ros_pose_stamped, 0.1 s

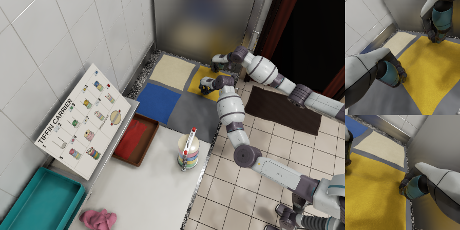R 991 -343 37, 0 1 -100, 100 -6 0, 0, tips 23 59 151, 30 72 153, 6 59 153. L 949 -154 38, 1 0 -100, -100 9 -1, 0, tips 19 -52 152, 30 -61 154, 6 -61 153. Base. Camera 495 832 1519, 30 -41 -86, -80 -60 0
right_pose: {position: {x: 0.9908, y: -0.3429, z: 0.0368}, orientation: {x: -0.727, y: -0.686, z: -0.005, w: 0.003}}
right_gripper: {position: 0.0000}
right_thumb: {thumb_x: 0.0229, thumb_y: 0.0592, thumb_z: 0.1509}
right_index: {index_x: 0.0304, index_y: 0.0720, index_z: 0.1533}
right_middle: {middle_x: 0.0061, middle_y: 0.0587, middle_z: 0.1528}
left_pose: {position: {x: 0.9486, y: -0.1539, z: 0.0378}, orientation: {x: -0.674, y: 0.739, z: -0.004, w: 0.003}}
left_gripper: {position: 0.0000}
left_thumb: {thumb_x: 0.0188, thumb_y: -0.0515, thumb_z: 0.1517}
left_index: {index_x: 0.0298, index_y: -0.0611, index_z: 0.1539}
left_middle: {middle_x: 0.0061, middle_y: -0.0608, middle_z: 0.1532}
base: {forward: 0.0000, left: 0.0000, turn_left: 0.000}

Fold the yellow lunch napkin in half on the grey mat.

right_pose: {position: {x: 0.9915, y: -0.3427, z: 0.0372}, orientation: {x: -0.727, y: -0.686, z: -0.005, w: 0.003}}
right_thumb: {thumb_x: 0.0238, thumb_y: 0.0726, thumb_z: 0.1445}
right_index: {index_x: 0.0297, index_y: 0.0630, index_z: 0.1502}
right_middle: {middle_x: 0.0061, middle_y: 0.0584, middle_z: 0.1509}
left_pose: {position: {x: 0.9494, y: -0.1544, z: 0.0376}, orientation: {x: -0.674, y: 0.739, z: -0.004, w: 0.003}}
left_thumb: {thumb_x: 0.0232, thumb_y: -0.0654, thumb_z: 0.1464}
left_index: {index_x: 0.0293, index_y: -0.0531, index_z: 0.1498}
left_middle: {middle_x: 0.0061, middle_y: -0.0597, middle_z: 0.1517}
